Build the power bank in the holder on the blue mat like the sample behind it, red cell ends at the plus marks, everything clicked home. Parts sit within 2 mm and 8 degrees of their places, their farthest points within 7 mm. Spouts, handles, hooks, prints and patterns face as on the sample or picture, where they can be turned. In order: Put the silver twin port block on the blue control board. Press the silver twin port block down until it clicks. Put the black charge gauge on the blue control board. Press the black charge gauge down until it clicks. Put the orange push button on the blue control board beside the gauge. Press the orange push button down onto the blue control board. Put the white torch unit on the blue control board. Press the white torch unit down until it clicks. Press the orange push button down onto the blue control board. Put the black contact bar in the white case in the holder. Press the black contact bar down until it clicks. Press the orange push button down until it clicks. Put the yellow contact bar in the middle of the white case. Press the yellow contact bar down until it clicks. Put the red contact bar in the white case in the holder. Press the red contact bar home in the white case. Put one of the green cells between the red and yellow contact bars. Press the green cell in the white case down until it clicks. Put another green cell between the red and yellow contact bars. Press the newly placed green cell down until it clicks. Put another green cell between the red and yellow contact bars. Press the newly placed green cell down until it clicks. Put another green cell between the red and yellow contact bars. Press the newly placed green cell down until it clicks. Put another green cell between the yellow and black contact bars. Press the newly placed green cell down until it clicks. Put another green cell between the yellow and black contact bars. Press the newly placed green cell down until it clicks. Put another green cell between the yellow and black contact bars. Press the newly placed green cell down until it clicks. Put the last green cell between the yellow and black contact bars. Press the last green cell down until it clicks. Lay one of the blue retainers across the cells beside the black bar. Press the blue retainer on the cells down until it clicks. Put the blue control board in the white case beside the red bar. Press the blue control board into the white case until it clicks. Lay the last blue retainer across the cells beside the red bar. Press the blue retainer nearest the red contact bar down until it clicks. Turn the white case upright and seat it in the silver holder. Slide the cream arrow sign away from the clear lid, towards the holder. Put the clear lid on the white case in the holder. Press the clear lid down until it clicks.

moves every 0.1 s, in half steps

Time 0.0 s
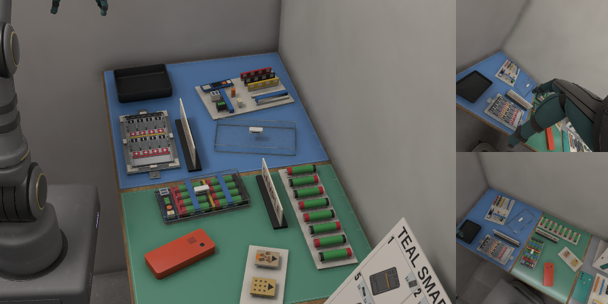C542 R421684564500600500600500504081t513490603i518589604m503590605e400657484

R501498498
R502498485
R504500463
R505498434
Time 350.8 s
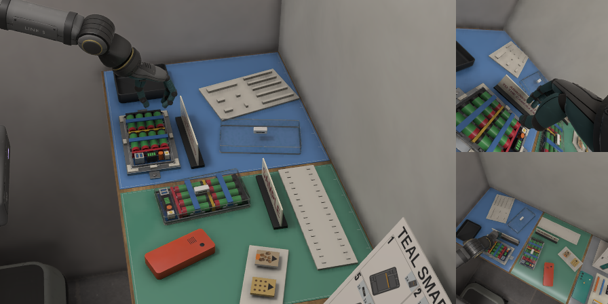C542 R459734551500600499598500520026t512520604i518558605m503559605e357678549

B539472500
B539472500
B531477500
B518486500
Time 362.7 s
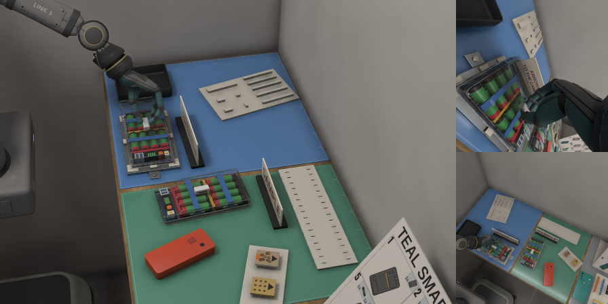C542 R451748554502589454599506515010t513527605i518549606m504549605e355669570

R498516501498500494500m500499500
R499512498
R503506497t501503499
R505504496501500502500
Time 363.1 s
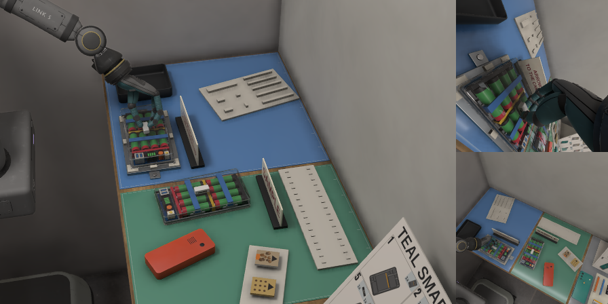C542 R451750554504588453599503515009t513527604i518549606m504548605e354670572

R507504496502500506500t501502500i500497499m500501500
R505504496502500508500
R503506497
R501508498501500504500
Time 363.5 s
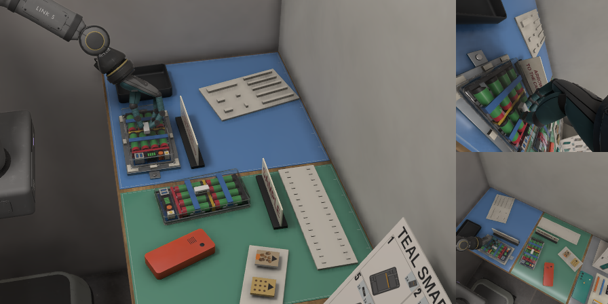C542 R452750554501589454599506515010t513526605i518549606m504549605e357669571

R501510498t500503499
R501512498
R499508498501500502500
R499506496
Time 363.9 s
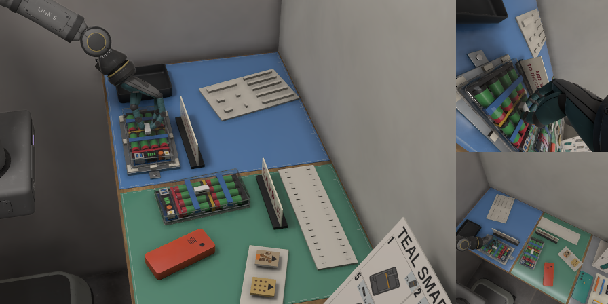C542 R452751554501589454599507515010t513527605i518549606m504549605e358669571

Rt501506499i500496499m500499500
Ri500495499
hold
R499504496t501505499i499496499
R499500496t501504499
R499498496t501503499i500497499
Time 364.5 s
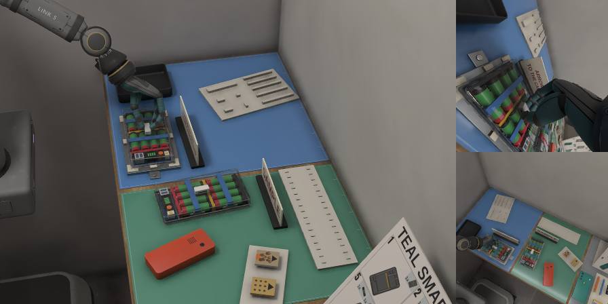C542 R452751554500589454599507515009t513527605i517549606m504549605e358669571

Rm500501500
Rt500502499
R501502498t500502500i500497499
R501506498
R501508498t500504499i499495498m500499500
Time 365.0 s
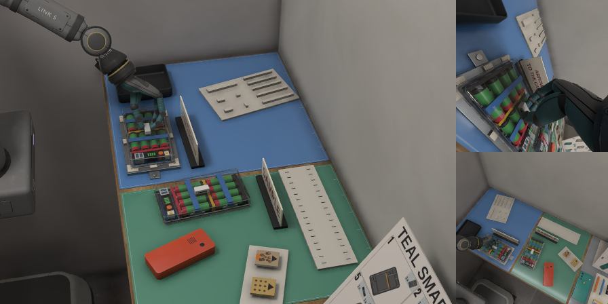C542 R452751554500589454599507515010t513527605i518549606m504550605e358669571

Ri500496499
R499506498t500503499
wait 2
R499502496i500497499
R499496498
hold
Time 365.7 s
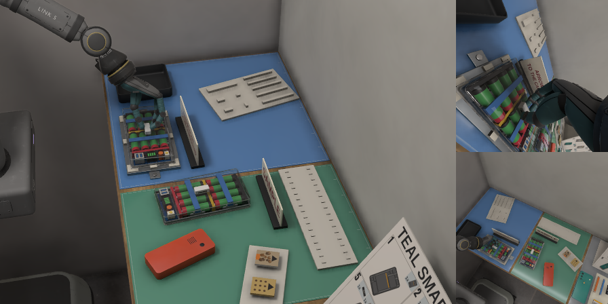C542 R452751554500589454599507515010t513527605i518549606m504549605e358669571

hold
R501502498
R501504498
R501506498
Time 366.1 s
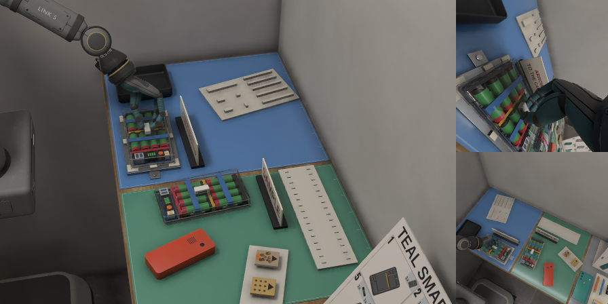C542 R452751554500589454599508515010t513527605i518549606m504549605e358669571

R501508498
Rt501504499
hold
Ri500496499
Rt501505499
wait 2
R499500496
R499496496
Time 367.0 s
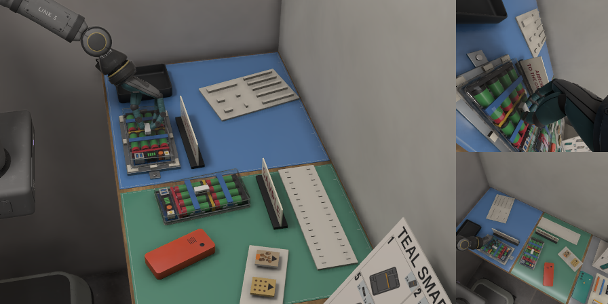C542 R452751554500589454599507515010t513527605i518549606m504549605e358669571

Rt501504499
Rt501503499i499497499
R501502498
R500504500t500502500
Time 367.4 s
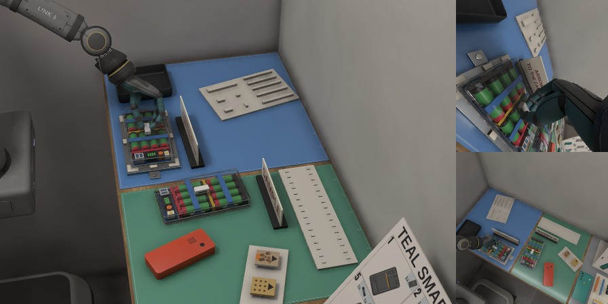C542 R452751554500589454599508515010t513527604i518549606m504549605e358669571

R500506500t500503500
R499508498t500505499i500496499
Rt501504499
Rt501503499
Ri500497499m500501500
hold
Rt501502499
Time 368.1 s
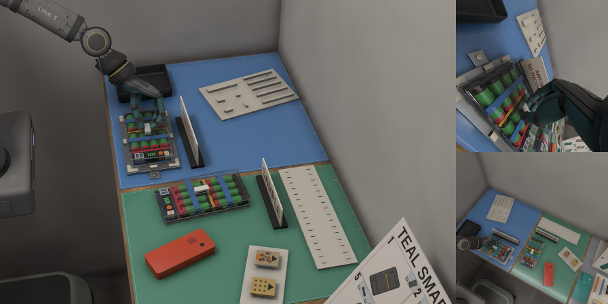C542 R452751554500589454599507515010t513527604i517549606m503550605e358669571

R501504498t501504499i500496499m500499500
R501500498t501506499i500495499
R501494498t501508498i500494498
R499490498
R499488498t501506498i500495498
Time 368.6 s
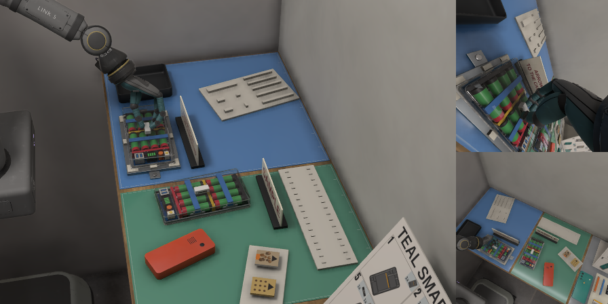C542 R452750554500589454599508514009t513527604i518549606m503549605e357669571

Rt501505499i500496499
Rt500504499
hold
Rt500503500
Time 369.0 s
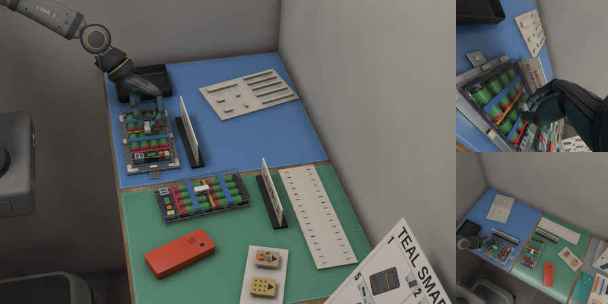C542 R452749554500589454599508515009t513527604i518550606m504549605e357669570

Rt501502500i500496499
Rm500501500
Ri500497499
hold
Rt500502499
R501498498
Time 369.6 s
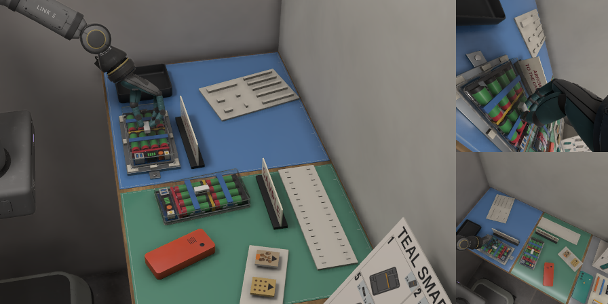C542 R452749554500589454599508515010t513526605i518549606m503549605e357669570

R506496498497500505500
R510494497497502509500
R510498497t500504499
R506504498t500505499i499496499m500499500
